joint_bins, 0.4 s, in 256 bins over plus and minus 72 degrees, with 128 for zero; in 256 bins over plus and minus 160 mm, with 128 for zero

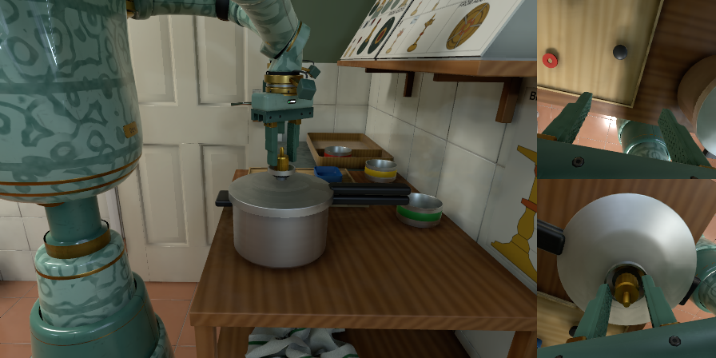R joints 91 13 -108 89 113 -86 154, 441 -29 1033, 1 0 -100, -80 -59 0, 37. L joints 98 41 -115 103 -114 82 -143, 444 208 1050, 0 0 -100, 0 -100 0, 78. Torso joints 469. Base. Camera 415 -647 1207, 0 94 -33, 100 0 1

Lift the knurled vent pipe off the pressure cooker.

128 128 128 128 128 128 129 0 128 128 128 128 128 128 128 182 128 128 128 128
